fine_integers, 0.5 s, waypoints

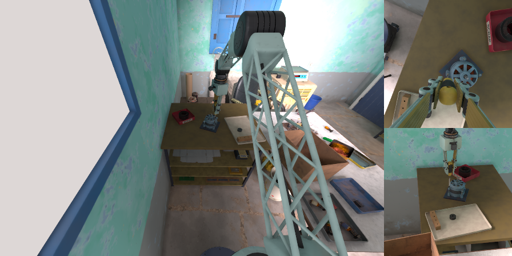R 998 25 220, 0 0 -100, 96 26 0, 29. Base. Camera 64 211 837, 75 1 -66, 1 -100 0
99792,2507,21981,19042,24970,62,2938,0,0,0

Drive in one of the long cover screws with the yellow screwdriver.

99874,2515,21776,27473,15228,61,0,-1,-52,-4
